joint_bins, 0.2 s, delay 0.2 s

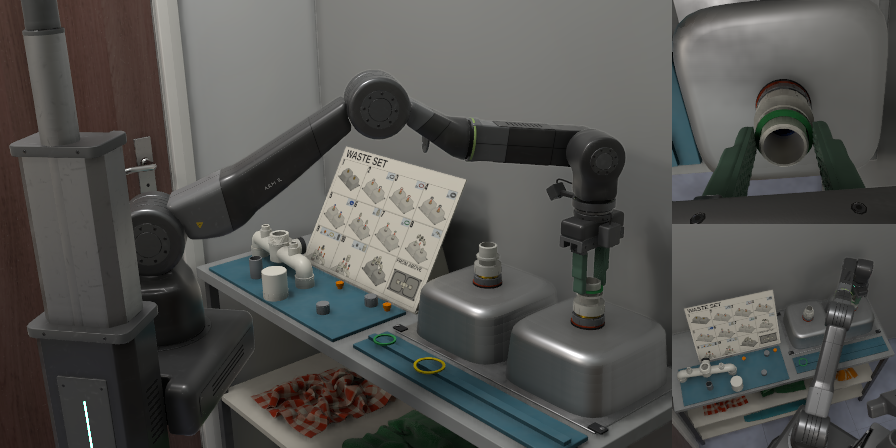R joints 71 70 28 0 82 59, 234 -722 185, 0 0 -100, 76 -65 0, 43. Torso joints 470. Base. Camera -1185 -648 781, 91 24 -33, 24 -97 -5

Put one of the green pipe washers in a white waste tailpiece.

128 128 128 128 128 128 81 128 128 128 128
